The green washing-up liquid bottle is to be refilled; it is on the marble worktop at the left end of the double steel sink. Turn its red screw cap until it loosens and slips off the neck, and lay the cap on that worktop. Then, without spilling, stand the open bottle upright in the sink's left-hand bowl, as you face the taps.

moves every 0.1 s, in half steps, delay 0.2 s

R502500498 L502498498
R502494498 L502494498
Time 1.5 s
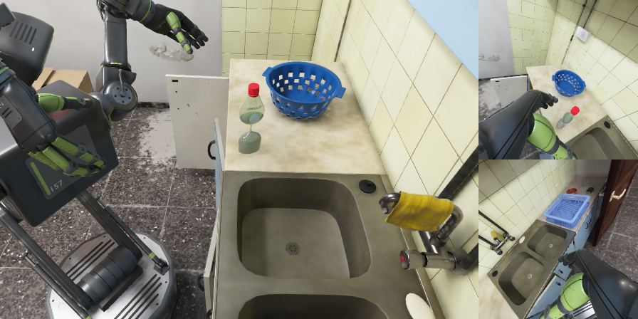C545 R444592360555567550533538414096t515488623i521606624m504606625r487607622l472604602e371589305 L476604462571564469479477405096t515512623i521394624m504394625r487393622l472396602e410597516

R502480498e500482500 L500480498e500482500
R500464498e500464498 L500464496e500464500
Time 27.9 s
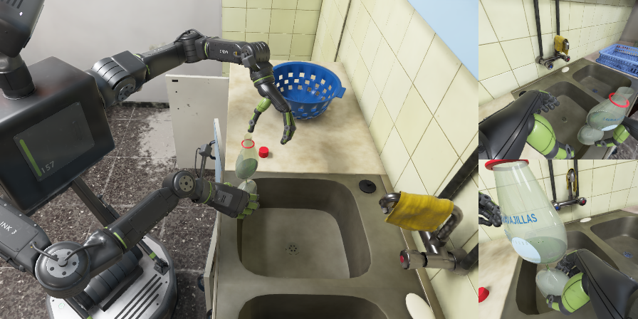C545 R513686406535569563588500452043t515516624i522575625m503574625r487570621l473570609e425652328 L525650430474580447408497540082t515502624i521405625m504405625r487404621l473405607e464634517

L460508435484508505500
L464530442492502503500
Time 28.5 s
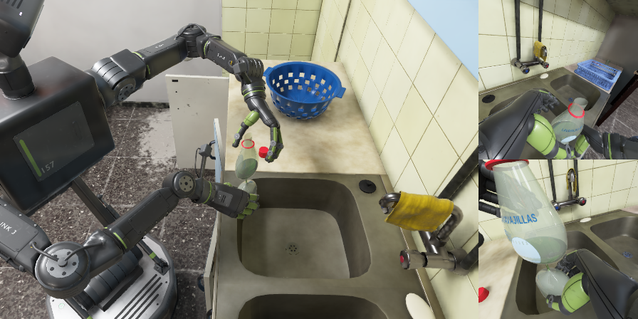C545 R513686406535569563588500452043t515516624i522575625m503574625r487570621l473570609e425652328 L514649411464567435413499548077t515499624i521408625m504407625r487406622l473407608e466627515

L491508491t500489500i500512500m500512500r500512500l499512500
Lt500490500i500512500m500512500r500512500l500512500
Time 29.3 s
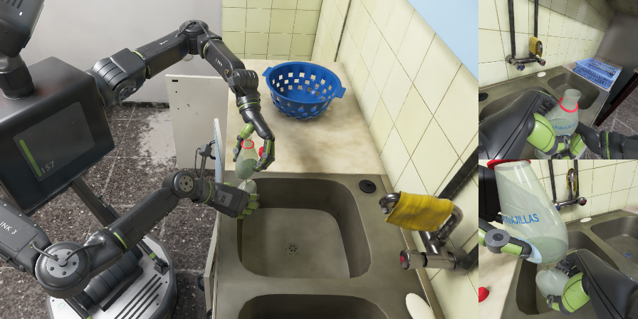C545 R513686406534569563588500452043t515516624i522574625m503574625r487570621l473570609e425652328 L512654406464567435413500549043t515483624i521426625m504423625r487426622l472427609e468624514

Lm500509498
Lm500508498
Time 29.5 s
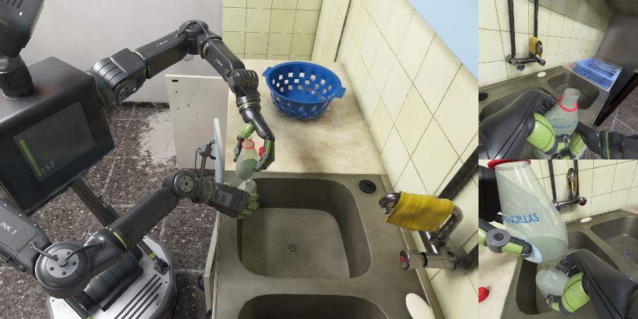C545 R513686406534569563588500452043t515516624i522574625m503573625r487570621l473570609e425652328 L512654406464567435413500549043t515483624i521426625m504424625r487426622l472427609e468624514

Rt503522496i499488498m501494499r500497500
Rt501508499i500496499m500498499r500499500
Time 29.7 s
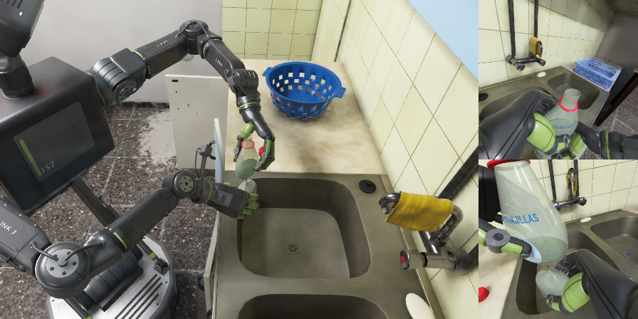C545 R513686406534569563588500452043t515516624i522574625m503573625r487570621l473570609e425652328 L512654406464567435413500549042t515483624i521427626m504424626r487426622l472429609e468624514

Rt500499500i500501500m500501500r500501500l500501500
Rt500497500i500503500m500503500r500503500l500504500
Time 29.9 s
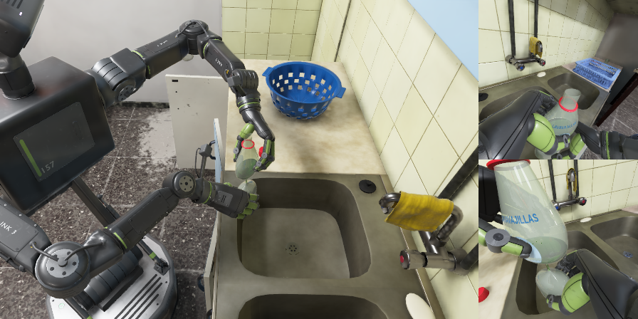C545 R513686406534569563588500452043t515516624i521575625m503574626r487570622l473570609e425652328 L512654406464567435413500549042t515483624i521427626m504424626r487426622l472430609e468624514

Rt500496500i500505500m500505500r500505500l500506500
Rt501490500i500513500m500513500r500517500l501516500
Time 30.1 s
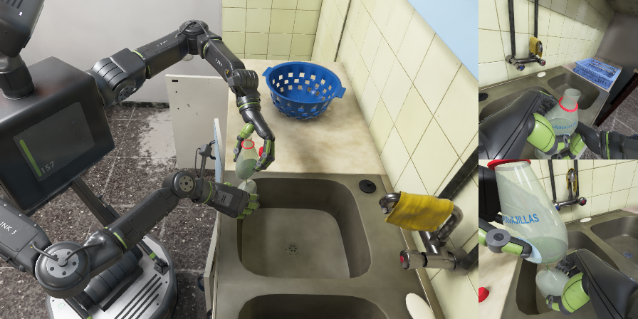C545 R513686406534569563588500452046t515514624i521576625m503574625r487570622l473571609e425652328 L512654406464567435413500549043t515483624i521427626m504424626r487426622l472430609e468624514

Rt501492500i500510500
Rt500495500m501507500
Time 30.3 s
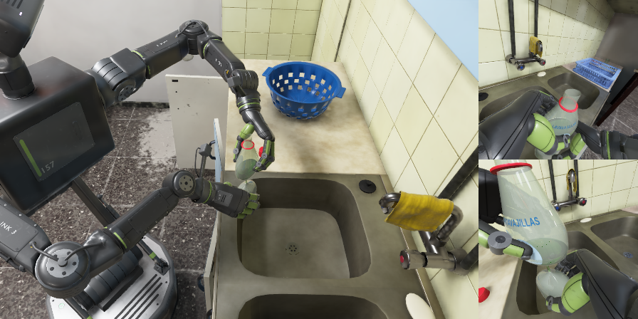C545 R513685406535569563588500452050t514512624i521578625m503577626r487573622l472574609e425652328 L512654406464567435413500548043t515483624i521426626m504424626r487426622l472430609e468624514

Rt500500499l500502500
Rt500501500l499502500
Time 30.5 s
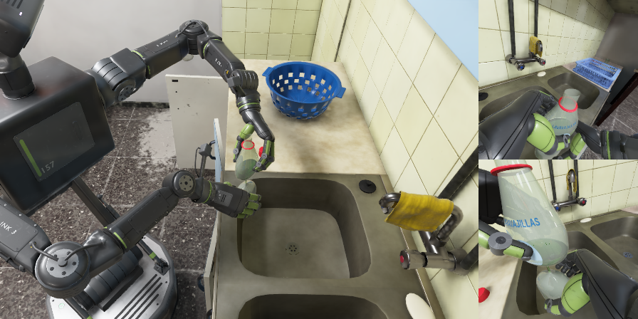C545 R513685406535569563588500452067t515505624i521587626m503587626r487586622l473587609e425652328 L512654406464567435413500548043t515483624i521426626m504424626r487426622l472430609e468624514

hold
hold
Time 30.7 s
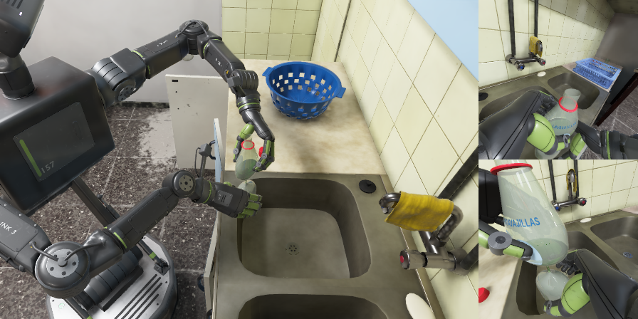C545 R513685406535569563588500452067t515506624i521587625m504587626r487588622l473588609e425652328 L512654406464567435413500548043t515483624i521426626m504424626r487426622l472430609e468624514

hold
hold
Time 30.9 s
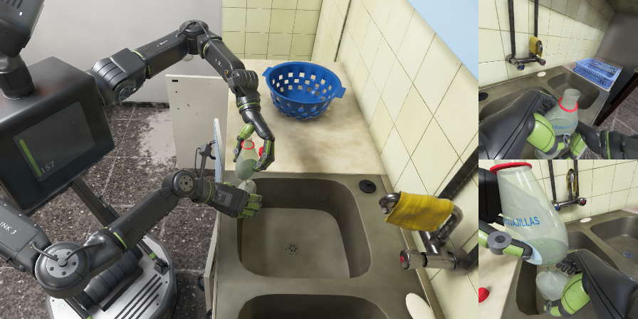C545 R513685406535569563588500452067t515506624i521588625m504587626r487588622l472589609e425652328 L512654406464567435413500548043t515483624i521426626m504424626r487426622l472430609e468624514

Re502500504 Le500486500
hold
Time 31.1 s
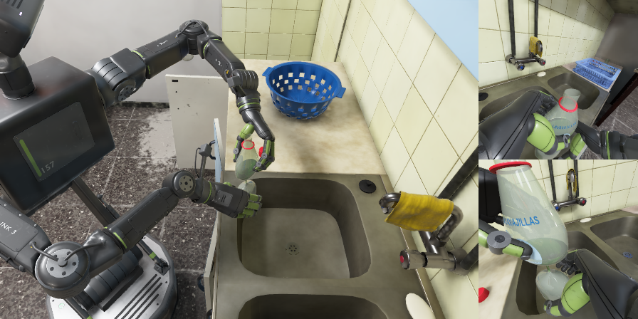C545 R513685406535569563588500452067t515506624i521588625m504587626r487588622l472589609e425652328 L512654406464567435413500548043t515483624i521426626m504424626r487426622l472430609e468624514

Le500474496
R496496498t500492500i500508500m500509500r500508500l500507497 L496498502
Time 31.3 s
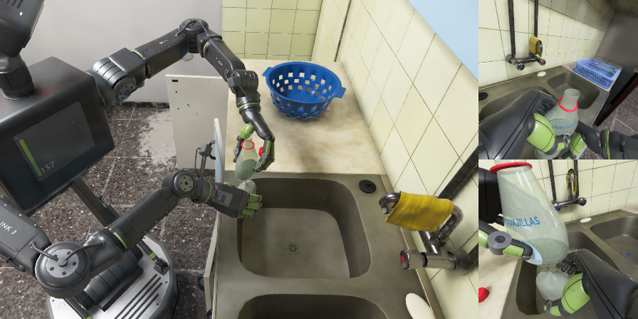C545 R513685406535569563588500452067t515506624i521588625m504587626r487588622l472589609e425652328 L512654406464567435412500548043t515483624i521426626m504424626r487426622l472430609e468622514

R494494494t500486500i500514500m500515500r500514500l500511495 L503494508t500476495r501503499
R489490491 L505496516500498500500
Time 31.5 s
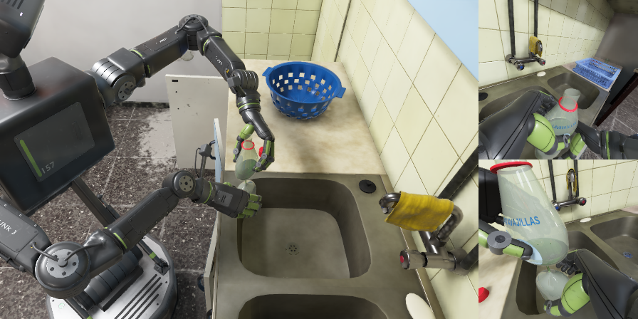C545 R512685406535569563588500452070t515504624i521589626m504589626r487590622l472590609e425652327 L512654406464567435412500548043t515483624i521426626m504424626r487426622l472430609e467619514

R483486483l499508496 L514496529500496500500e489616509
R479482479 L522498535500492500500e490602501
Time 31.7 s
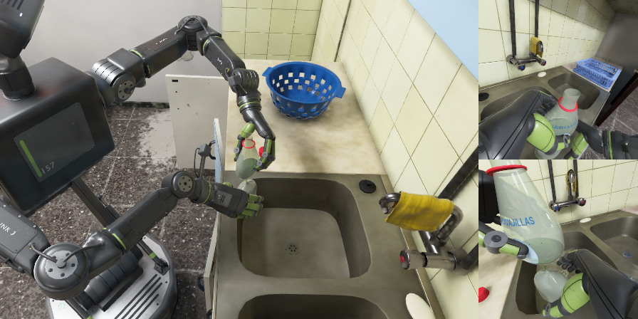C545 R512685405535569563588500452092t515493625i522601626m504600626r487600622l473596607e424652326 L513654408465567435412500548043t514483624i521427626m504424626r487425622l472430609e467625515

R478480477 L527508516502488500500e498528498
R478482475 L525510490502488500500e512476495
